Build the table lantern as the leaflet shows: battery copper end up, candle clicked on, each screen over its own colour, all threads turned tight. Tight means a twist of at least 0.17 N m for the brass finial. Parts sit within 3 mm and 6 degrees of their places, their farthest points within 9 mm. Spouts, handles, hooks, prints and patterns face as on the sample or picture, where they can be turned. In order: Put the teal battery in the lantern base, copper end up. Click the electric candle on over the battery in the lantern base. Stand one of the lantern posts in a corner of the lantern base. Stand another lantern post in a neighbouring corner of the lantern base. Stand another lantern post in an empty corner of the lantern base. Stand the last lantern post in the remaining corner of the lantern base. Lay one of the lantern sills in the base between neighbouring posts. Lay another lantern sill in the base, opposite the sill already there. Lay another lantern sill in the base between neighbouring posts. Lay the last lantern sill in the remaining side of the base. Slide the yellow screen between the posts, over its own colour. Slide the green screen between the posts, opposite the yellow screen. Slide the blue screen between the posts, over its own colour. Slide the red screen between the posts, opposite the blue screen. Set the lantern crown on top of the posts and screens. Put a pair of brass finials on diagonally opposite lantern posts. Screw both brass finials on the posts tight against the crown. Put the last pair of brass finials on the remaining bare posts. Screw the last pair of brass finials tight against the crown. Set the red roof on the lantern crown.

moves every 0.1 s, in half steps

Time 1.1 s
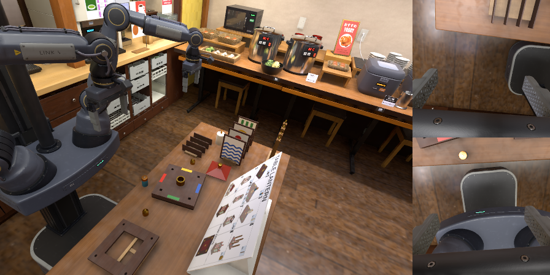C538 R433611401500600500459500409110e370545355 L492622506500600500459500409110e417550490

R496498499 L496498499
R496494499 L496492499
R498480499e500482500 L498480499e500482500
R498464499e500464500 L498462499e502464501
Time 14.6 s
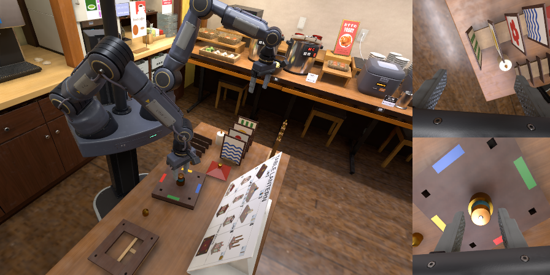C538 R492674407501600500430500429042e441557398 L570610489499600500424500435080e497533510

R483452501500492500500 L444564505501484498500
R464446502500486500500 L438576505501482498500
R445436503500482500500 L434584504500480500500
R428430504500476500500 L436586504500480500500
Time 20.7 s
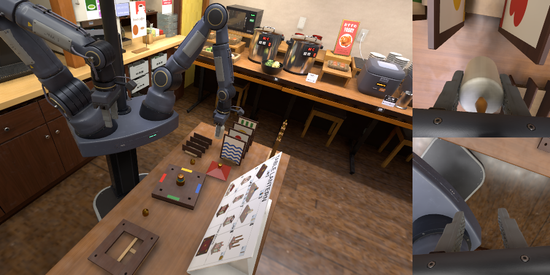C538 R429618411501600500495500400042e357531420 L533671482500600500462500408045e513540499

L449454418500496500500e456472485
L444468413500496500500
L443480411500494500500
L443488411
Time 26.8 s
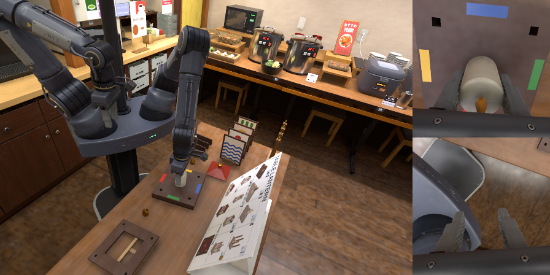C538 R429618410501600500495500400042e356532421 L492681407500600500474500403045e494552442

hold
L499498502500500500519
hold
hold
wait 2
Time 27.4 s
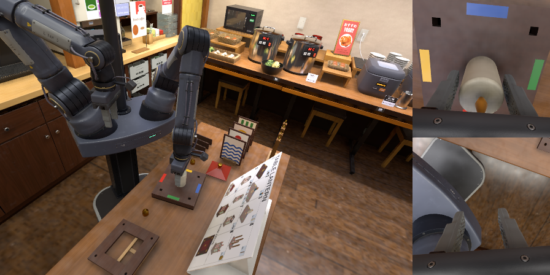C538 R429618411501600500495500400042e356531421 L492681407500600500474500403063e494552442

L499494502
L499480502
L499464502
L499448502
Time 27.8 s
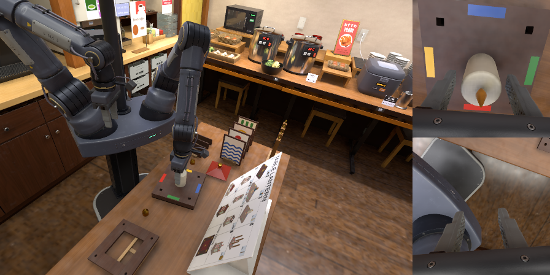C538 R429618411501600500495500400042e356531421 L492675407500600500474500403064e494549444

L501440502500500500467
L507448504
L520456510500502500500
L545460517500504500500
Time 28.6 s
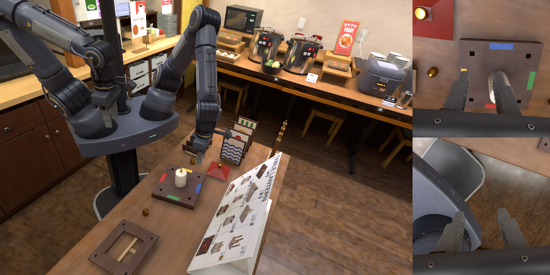C538 R429619411501600500495500400042e356531421 L513655414500600500470500405031e501540465

L592456533500506500500
L595456532500506500500
L595458532501506498500
L592460533501504498500
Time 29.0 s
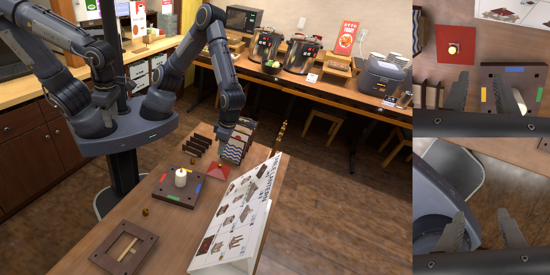C538 R429618411501600500495500400042e356531421 L534646420500600500465500406031e507539475

L592460533501504498500
L592460533500506500500
L595458532500506500500
L595460532500506500500
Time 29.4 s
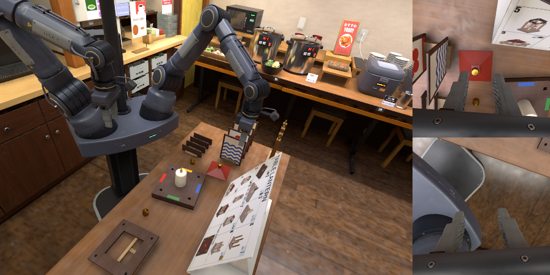C538 R429618411501600500495500400042e356531421 L554637426499600500462500408031e511541480

L594460534501506498500
L594460534501504498500
L592462533501504498500
L589464530500506500500
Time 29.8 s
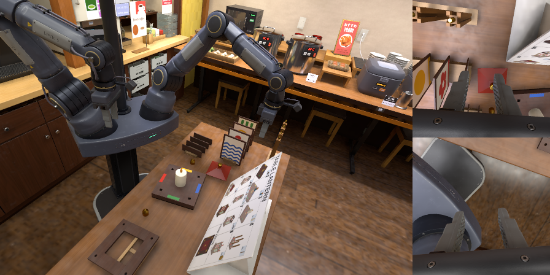C538 R429618411501600500495500400042e356531421 L575629433500600500458500409031e516545481

L581466528500506500500
L560474522
L541482516501502498500
L519490507
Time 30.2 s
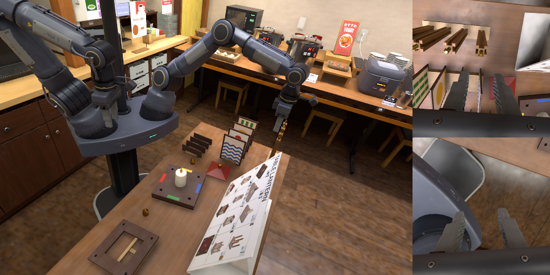C538 R429618411501600500495500400042e356531421 L587625437500600500456500410031e522550479

hold
L498498501
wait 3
L496498499
L494498498
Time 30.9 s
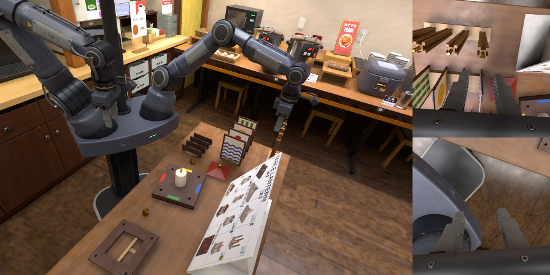C538 R429618411501600500495500400042e356531421 L587625437500600500456500410031e523550479

hold
hold
hold
L512508495
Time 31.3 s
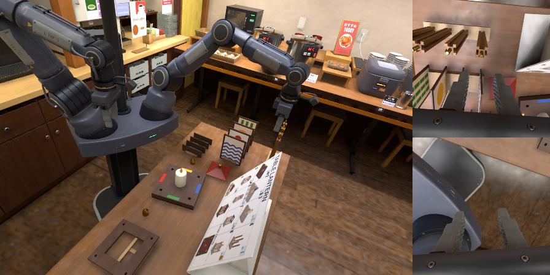C538 R429618411501600500495500400042e356531421 L587625437500600500456500410031e522550479

L524522490
L522536490
L512544495
L504550499
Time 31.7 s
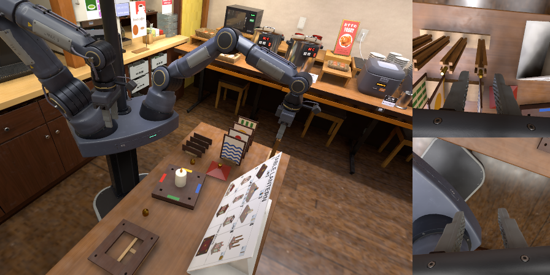C538 R429619411501600500495500400042e356531421 L591633435500600500456500410031e526555476

L500554500
L498554499
L498554501
L498550501e514518502
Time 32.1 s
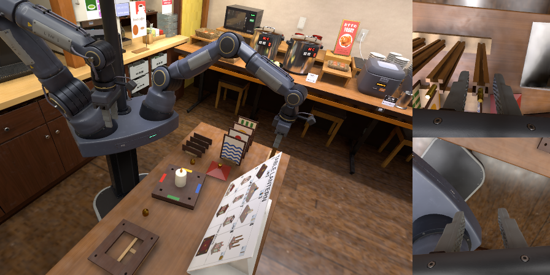C538 R429619411501600500495500400042e356531421 L591645435500600500456500410031e529559475

L499538502498500499469
L498522501
hold
hold
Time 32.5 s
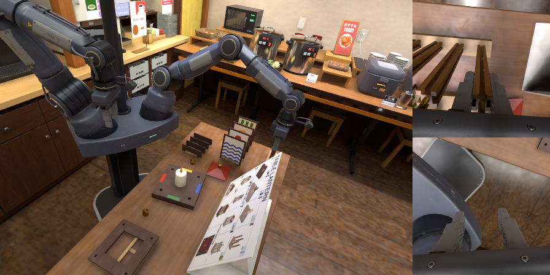C538 R429618411501600500495500400042e356531421 L591649435500600500456500410018e531561475

hold
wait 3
L499494502
L498478501
L498460499
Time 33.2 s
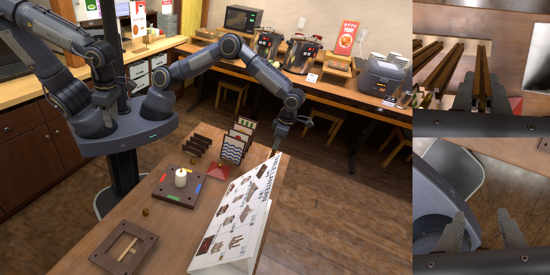C538 R429618411501600500495500400042e356531421 L591647435500600500456500410018e530560476

L496440499500498500500
L492426498
L476416489500498500500
L455412476500496500500
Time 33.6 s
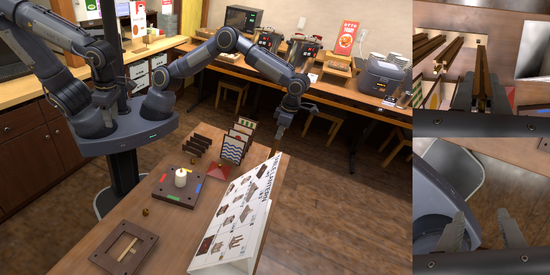C538 R429618411501600500495500400042e356531421 L588631433500600500457500410018e526555477

L431426463
L415444455500496500500
L405464447500494500500
L399478446
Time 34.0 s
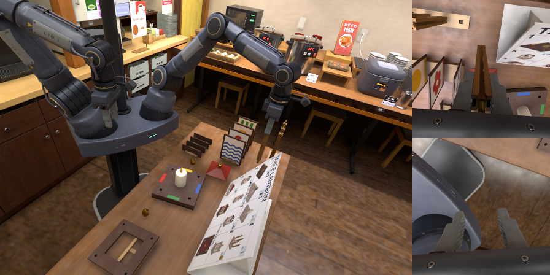C538 R429619411501600500495500400042e356531421 L570621423501600500461500408018e517546477

L397490445500496500500
L401498446500496500500
L397502445499496502500
L398506450499494502500
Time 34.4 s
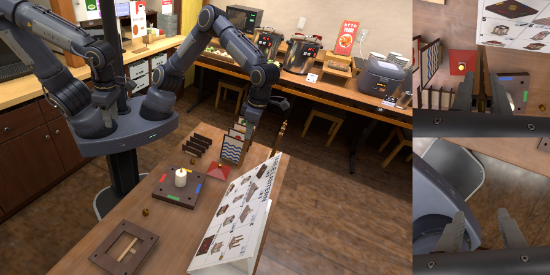C538 R429619411501600500495500400042e356531421 L549621412500600500463500407018e509540475

L397510452
L395512453500496500500
L395514459500496500500
L392516463500494500500
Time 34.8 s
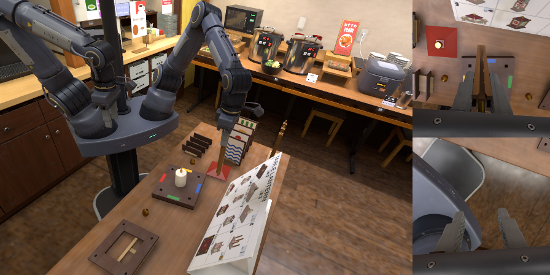C538 R429619411501600500495500400042e356531421 L527624402501600500467500406018e502538472

L393518467
L390520468499496502500
L392522471499496502500
L393524475500496500500
